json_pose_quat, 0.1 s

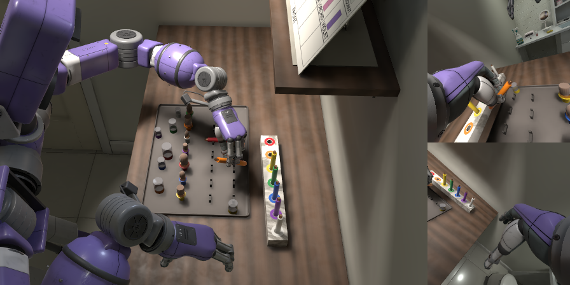R 430 -301 262, 0 0 -100, 100 -1 0, 96, tips 15 -12 123, 21 106 124, 4 106 125, -13 107 122. L 553 45 107, -1 -36 -93, -38 86 -33, 8, tips 15 -34 125, 23 -58 125, 7 -57 125, -10 -42 56. Base. Camera 422 -679 1055, 8 64 -77, 99 -14 -1
{"right": {"position": [0.430, -0.301, 0.262], "rotation": [0.000, 0.709, 0.705, -0.002], "gripper": 0.096, "thumb": [0.015, -0.012, 0.123], "index": [0.021, 0.106, 0.124], "middle": [0.004, 0.106, 0.125], "ring": [-0.013, 0.107, 0.122]}, "left": {"position": [0.553, 0.045, 0.107], "rotation": [0.040, 0.192, -0.964, 0.179], "gripper": 0.008, "thumb": [0.015, -0.034, 0.125], "index": [0.023, -0.058, 0.125], "middle": [0.007, -0.057, 0.125], "ring": [-0.010, -0.042, 0.056]}, "base": [0.000, 0.000, 0.000]}

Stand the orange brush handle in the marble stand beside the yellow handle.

{"right": {"position": [0.430, -0.300, 0.262]}, "left": {"position": [0.563, 0.052, 0.112], "rotation": [0.086, 0.249, -0.941, 0.211], "gripper": 0.000, "thumb": [0.017, -0.051, 0.120], "index": [0.022, -0.050, 0.123], "middle": [0.006, -0.049, 0.122]}}
